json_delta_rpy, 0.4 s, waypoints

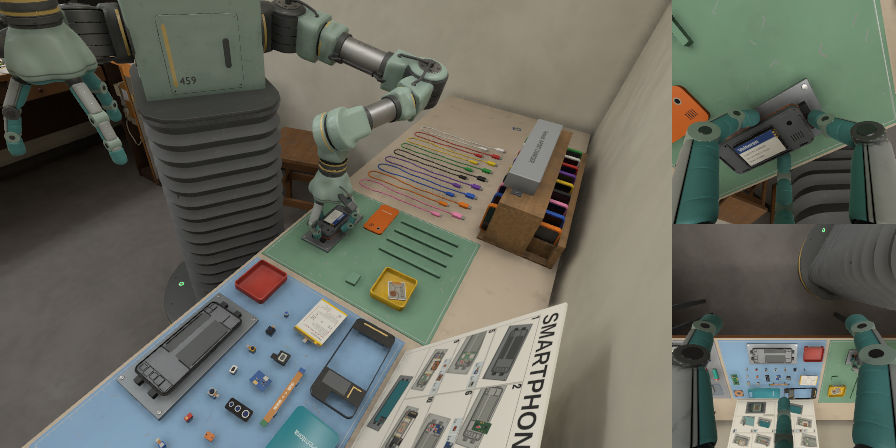R 390 -229 314, 0 0 -100, 0 100 0, 142, tips 0 -82 147, 71 41 147, -71 41 147. L 413 169 30, 1 -3 -100, 49 -87 3, 62, tips 0 39 146, 34 -20 146, -34 -19 147. Base. Camera 981 -130 584, -66 38 -65, 45 89 6

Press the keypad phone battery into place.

{"right": {"position": {"x": 0.3, "y": -0.4, "z": -0.2}, "rotation": {"roll": 0.0, "pitch": -0.1, "yaw": 0.0}}, "left": {"position": {"x": 0.0, "y": 0.0, "z": 2.0}, "rotation": {"roll": -0.4, "pitch": -0.5, "yaw": 0.1}, "grip": 0.50, "thumb": {"thumb_x": 0.0, "thumb_y": 4.6, "thumb_z": 0.0}, "index": {"index_x": 4.3, "index_y": -2.3, "index_z": 0.0}, "middle": {"middle_x": -4.3, "middle_y": -2.3, "middle_z": 0.0}}}
